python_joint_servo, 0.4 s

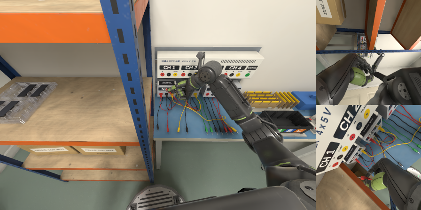R joints 42 36 -28 107 57 -91 136, 536 -143 204, 34 83 -44, 23 -52 -82, 0, tips 15 37 124, 16 58 125, 7 45 63, -11 43 56, -22 42 51. L joints -45 13 12 76 145 -104 -17, 70 212 48, -6 -75 66, -96 22 15, 10, tips 15 -34 125, 21 -59 126, 4 -59 126, -13 -60 122, -28 -62 109. Torso joints 444. Base. Head -9 49. Camera 97 -12 610, 65 -10 -75, -15 -99 0
right.servo_j([0.736, 0.621, -0.489, 1.867, 0.992, -1.586, 2.372])
right.gripper.move(0.000)
right.move_thumb(0.015, 0.037, 0.124)
right.move_index(0.016, 0.058, 0.125)
right.move_middle(0.007, 0.045, 0.063)
right.move_ring(-0.011, 0.043, 0.056)
right.move_little(-0.022, 0.042, 0.051)
left.servo_j([-0.781, 0.220, 0.216, 1.328, 2.525, -1.823, -0.301])
left.gripper.move(0.010)
left.move_thumb(0.015, -0.034, 0.125)
left.move_index(0.021, -0.059, 0.126)
left.move_middle(0.004, -0.059, 0.126)
left.move_ring(-0.013, -0.060, 0.122)
left.move_little(-0.028, -0.062, 0.109)
torso.move(0.444)
base.move(0.000, 0.000, 0.000)
head.move(-0.149, 0.848)

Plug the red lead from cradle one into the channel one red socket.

right.servo_j([0.653, 0.402, -0.363, 1.872, 0.738, -1.549, 2.879])
right.move_thumb(0.017, 0.045, 0.122)
right.move_index(0.017, 0.050, 0.122)
left.servo_j([-0.783, 0.220, 0.217, 1.332, 2.526, -1.822, -0.300])
left.move_little(-0.028, -0.061, 0.109)
torso.move(0.443)
